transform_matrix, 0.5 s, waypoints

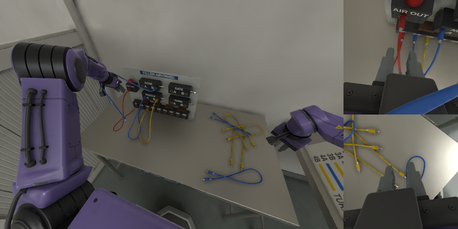R 534 -334 222, 19 -20 -96, -71 -70 0, 25. L 605 549 270, 50 2 -86, 4 -100 -1, 25. Base. Head 20 46. Camera 126 27 692, 65 24 -72, 34 -94 0
right matrix: 0.678 -0.710 0.190 0.534 -0.682 -0.704 -0.195 -0.334 0.273 0.003 -0.962 0.222; gripper: 0.025
left matrix: 0.863 0.036 0.505 0.605 0.028 -0.999 0.025 0.549 0.505 -0.007 -0.863 0.270; gripper: 0.025
base: 0.000 0.000 0.000
head: 0.349 0.801

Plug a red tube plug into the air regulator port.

right matrix: 0.678 -0.710 0.191 0.534 -0.682 -0.704 -0.195 -0.333 0.273 0.002 -0.962 0.222
left matrix: 0.864 0.034 0.503 0.603 0.029 -0.999 0.018 0.550 0.503 -0.002 -0.864 0.271
head: 0.346 0.802
